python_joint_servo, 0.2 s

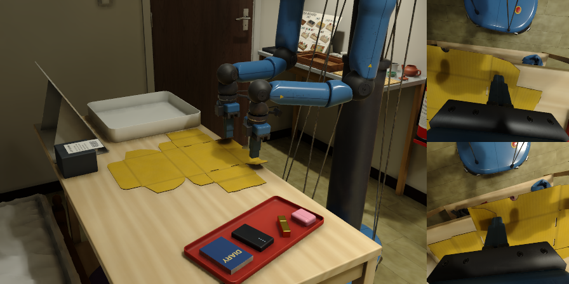R joints -18 -2 98 5 -94 18, 407 -89 47, 0 9 -100, 0 100 9, 0. L joints -17 -3 98 5 -94 18, 404 99 46, 0 -8 -100, -1 100 -8, 0. Torso joints 757. Base. Camera 1072 1240 663, -38 -83 -40, -91 41 0
right.servo_j([-0.317, -0.040, 1.705, 0.083, -1.635, 0.320])
right.gripper.move(0.000)
left.servo_j([-0.294, -0.053, 1.716, 0.081, -1.639, 0.307])
left.gripper.move(0.000)
torso.move(0.757)
base.move(0.000, 0.000, 0.000)

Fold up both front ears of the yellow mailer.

right.servo_j([-0.216, -0.045, 1.749, 0.076, -1.688, 0.221])
right.gripper.move(0.001)
left.servo_j([-0.185, -0.056, 1.756, 0.079, -1.689, 0.201])
